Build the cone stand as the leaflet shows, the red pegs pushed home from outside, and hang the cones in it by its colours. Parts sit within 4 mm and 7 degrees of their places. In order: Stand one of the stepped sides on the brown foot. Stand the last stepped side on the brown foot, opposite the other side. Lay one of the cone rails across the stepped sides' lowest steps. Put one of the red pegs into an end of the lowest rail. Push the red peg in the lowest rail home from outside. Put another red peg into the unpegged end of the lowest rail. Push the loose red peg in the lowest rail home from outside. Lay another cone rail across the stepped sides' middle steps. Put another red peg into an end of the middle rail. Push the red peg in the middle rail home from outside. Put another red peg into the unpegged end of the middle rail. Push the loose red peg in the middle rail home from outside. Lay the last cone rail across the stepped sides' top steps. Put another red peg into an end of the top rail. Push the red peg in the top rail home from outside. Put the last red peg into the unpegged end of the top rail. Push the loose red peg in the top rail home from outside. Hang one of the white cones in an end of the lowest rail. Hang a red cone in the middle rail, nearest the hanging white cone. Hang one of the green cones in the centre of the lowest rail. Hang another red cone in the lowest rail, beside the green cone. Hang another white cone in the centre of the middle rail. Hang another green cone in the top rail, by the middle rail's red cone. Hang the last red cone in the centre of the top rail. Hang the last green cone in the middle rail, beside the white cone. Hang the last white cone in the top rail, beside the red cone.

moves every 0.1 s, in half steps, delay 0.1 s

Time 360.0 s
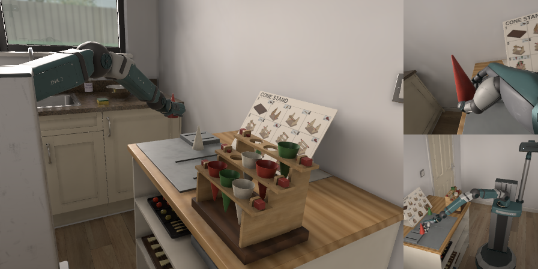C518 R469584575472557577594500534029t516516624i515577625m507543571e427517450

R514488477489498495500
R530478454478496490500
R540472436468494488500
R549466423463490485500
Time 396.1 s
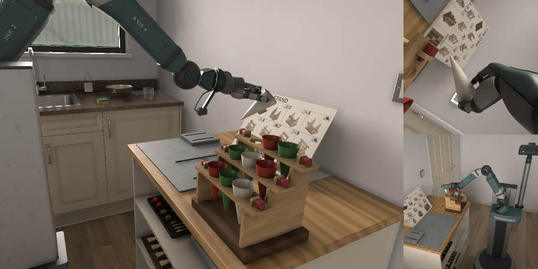C518 R548538452593521472529500596028t515517625i515577626m507543572e427468414

R526500443488510466500
R517522463491506477500
R506546483497504489500
R495562495499500496500
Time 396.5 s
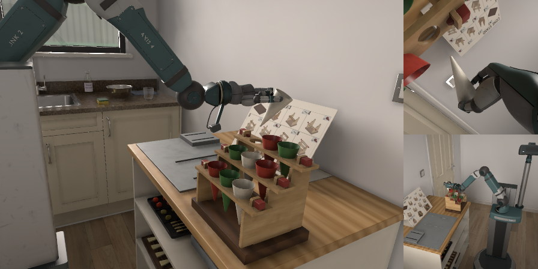C518 R555536438593492464536500593028t515517625i515577626m507543572e435474413

R483564502
R476556506
R476544506500498500500
R480534505
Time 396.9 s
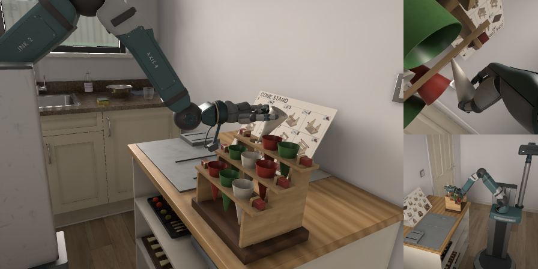C518 R552548438593490465536500593028t515517625i515577626m507543572e441479415

R489518503
hold
R496498501501500502500
R491494502502498507500
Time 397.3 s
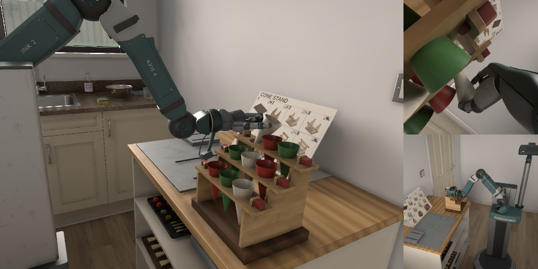C518 R549553439593490465535500594028t515517625i515577626m507543572e442481416

R488490505504498509500
R486488505504498509500
R487490503504498509500
R489490503504498509500
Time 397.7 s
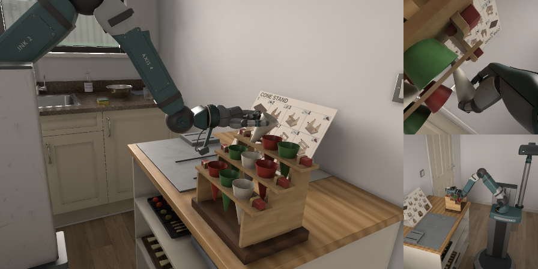C518 R547552440594496466534500594028t515517625i515577626m507543572e439478415

R489490503503498511500
R488488505503498511500
R486490505504498509500
R487490503504500509500
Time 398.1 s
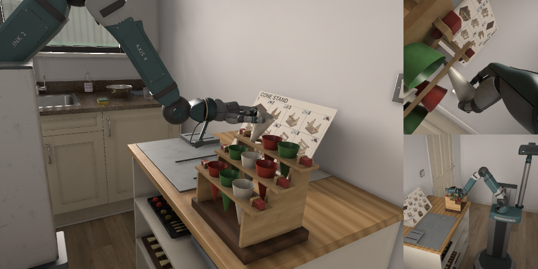C518 R544550441594503467533500594028t515517625i515577626m507543572e434474414

R489490503503500511500
R491490504503500511500
R491492504505500514500
R493494504504500515500
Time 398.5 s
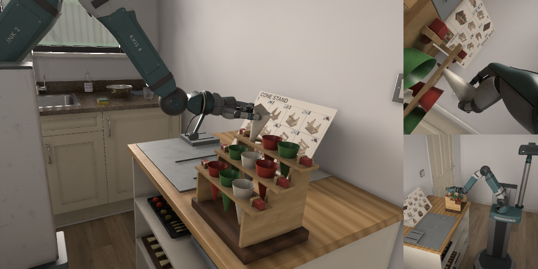C518 R542548441594510467533500595028t515517625i515577626m507543572e430470413

R493494504506500518500
R493494502506502518500
R493494502506502516500
R493496502506502516500
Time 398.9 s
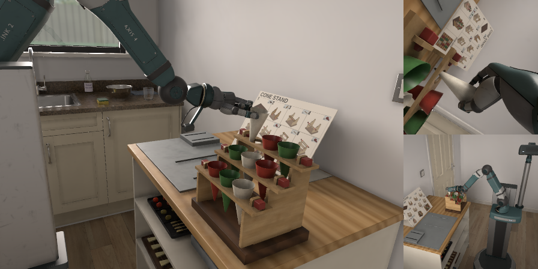C518 R540547442592524468533500594028t515517625i515577626m507543572e426467412

R495496505506502518500
R495494505506502518500
R493496502506504518500
R493494502506504516500
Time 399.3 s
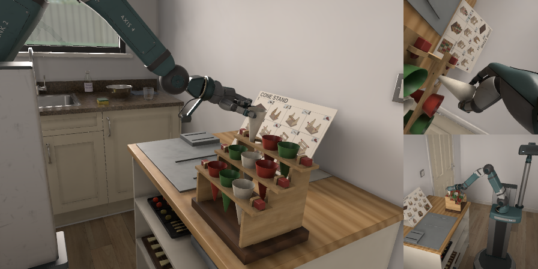C518 R539547443587536468535500594028t515517625i515577626m507543572e422465411

R495496503506504516500
R495496503505504514500
R498496501504502509500
R498498501
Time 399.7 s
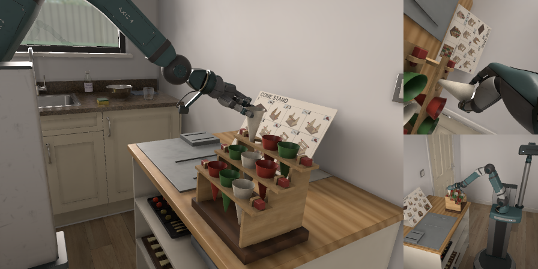C518 R538546443582547467537500593028t515517625i515577626m507543572e420464411

R500500500500500500500
hold
R500502500
R502512499500500498500
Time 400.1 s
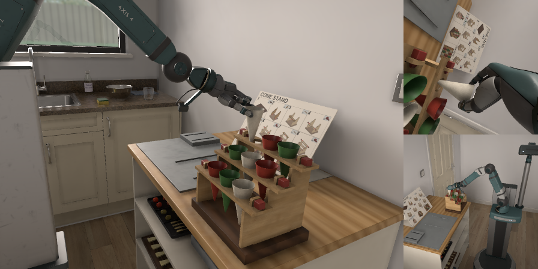C518 R537546443581549467538500593028t515517625i515577626m507543572e420464410

R506526499
R511546497499500496500
R515558496499500496500
R514554495501500496500
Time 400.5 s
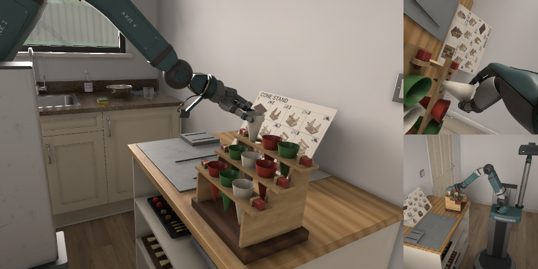C518 R539552443582547467538499593028t515517625i515577626m507543572e423466412

R509542498501500496500
R502530499
R500520500t499501500
R498512500t500501500i500499500
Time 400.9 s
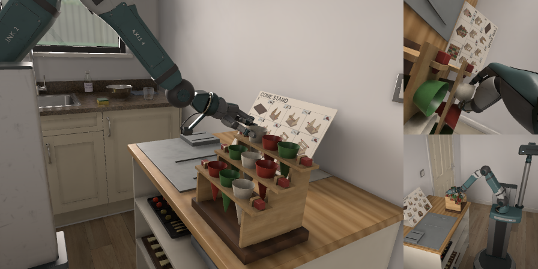C518 R541561442583545467538498592028t515517625i515577626m507543572e430470413

Rt500499500i500501500
R500500500t500497500i500504500
Rt500496500i500504500
hold
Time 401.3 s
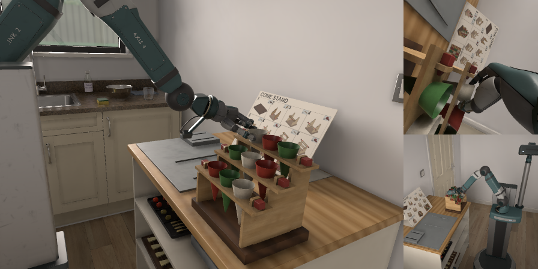C518 R541563442583545467538499592030t515516625i515578626m507543572e431471414

Rm500500501
Rm500500502
R498498500
R491492502
R484486506500498500500i500499500
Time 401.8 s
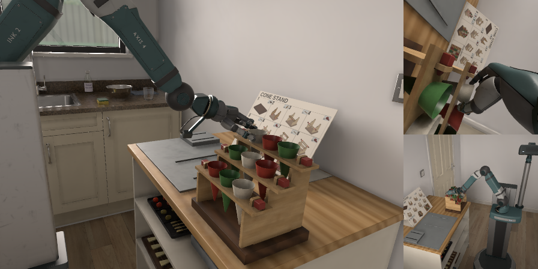C518 R541562442583545467538499592034t515513625i515581626m507543573e431471414

R473476510500496500500
R464472514500496500500
R468472513500496500500
R477480509
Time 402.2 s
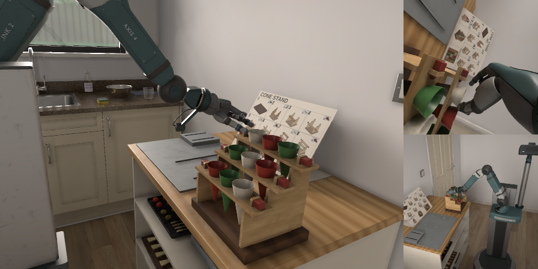C518 R534557445584545469536498593034t515513625i515580626m507543574e426467413

R489490503
hold
R500500500500500500500
hold
R500498500500500502500t500494500i500506500
R498488500502502507500t500483500i500518500
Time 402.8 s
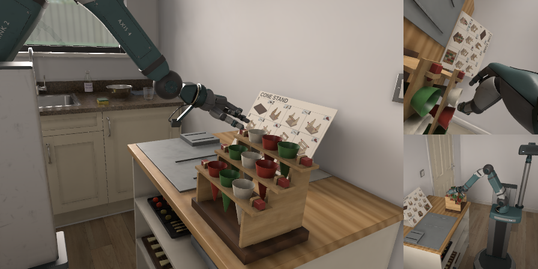C518 R532555445584545470535498594034t515513625i515580626m507543574e422465412

R494476499505504514500t501476498i501524498
R487458495510508525500
R483442494514514534500
R481434493517518539500t500497499
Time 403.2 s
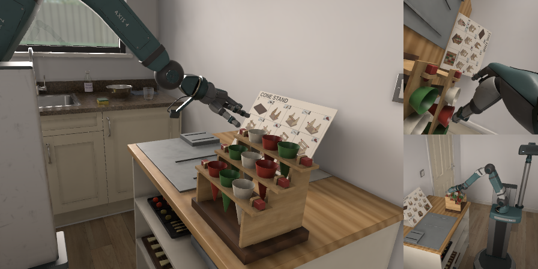C518 R531551445578555469538499593068t515491624i515603624m507543574e418463411

R483438494517520539500
R487450493513518530500
R491468494510512519500
R495484497506506510500
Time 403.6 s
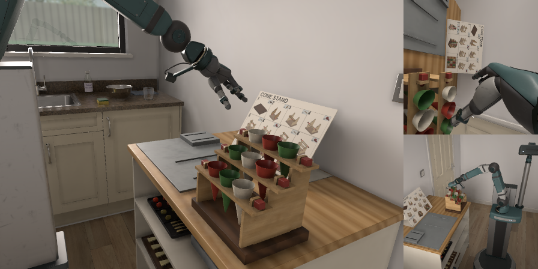C518 R527539444557576468550500587071t515488623i516605624m507543574e410459408

R498494500501502504500
R500500500
R502502500500500500500
hold
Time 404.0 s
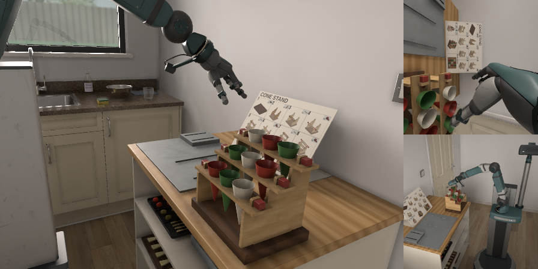C518 R526537443552579468552500585071t515488623i516605624m507543574e409459407

R500500500
hold
hold
hold
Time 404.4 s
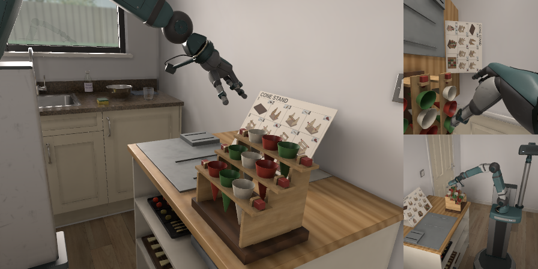C518 R526537443552579468552500585071t515488623i516605624m507543574e409459407

hold
hold
hold
hold
